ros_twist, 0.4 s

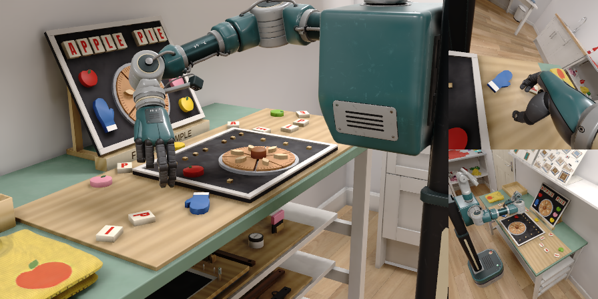R 448 115 64, -2 3 -100, -75 66 4, 55, tips 15 12 124, 23 81 126, 7 82 125, -10 40 65, -21 39 59. Base. Camera -315 965 480, 56 -77 -30, -81 -58 -2

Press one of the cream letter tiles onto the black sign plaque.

twist: {linear: {x: -0.046, y: 0.202, z: -0.006}, angular: {x: 0.01, y: 0.00, z: 0.48}}
gripper: {position: 0.054}
thumb: {thumb_x: 0.000, thumb_y: 0.000, thumb_z: 0.000}
index: {index_x: 0.000, index_y: 0.000, index_z: 0.000}
middle: {middle_x: 0.000, middle_y: 0.000, middle_z: 0.000}
ring: {ring_x: 0.000, ring_y: 0.000, ring_z: 0.000}
little: {little_x: 0.000, little_y: 0.000, little_z: 0.000}
cmd_vel: {linear: {x: 0.000, y: 0.000}, angular: {z: 0.000}}
